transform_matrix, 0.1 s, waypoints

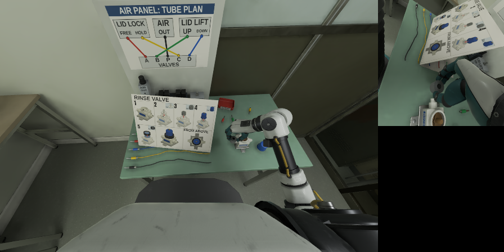R 369 -229 969, 0 0 -100, 36 93 0, 24, tips 15 26 124, 24 65 125, 6 65 125, -10 42 56, -22 42 51. Base. Camera 62 -5 1533, 56 0 -83, 0 -100 0
matrix: -0.931 0.364 0.005 0.369 0.364 0.931 -0.003 -0.229 -0.006 -0.001 -1.000 0.969; gripper: 0.024; thumb: 0.015 0.026 0.124; index: 0.024 0.065 0.125; middle: 0.006 0.065 0.125; ring: -0.010 0.042 0.056; little: -0.022 0.042 0.051
base: 0.000 0.000 0.000

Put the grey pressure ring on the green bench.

matrix: -0.932 0.363 0.000 0.357 0.363 0.932 -0.003 -0.203 -0.001 -0.003 -1.000 0.937; gripper: 0.010; thumb: 0.016 0.037 0.122; index: 0.023 0.058 0.123; middle: 0.006 0.060 0.124; ring: -0.010 0.041 0.057; little: -0.021 0.041 0.051
base: 0.000 0.000 -0.001
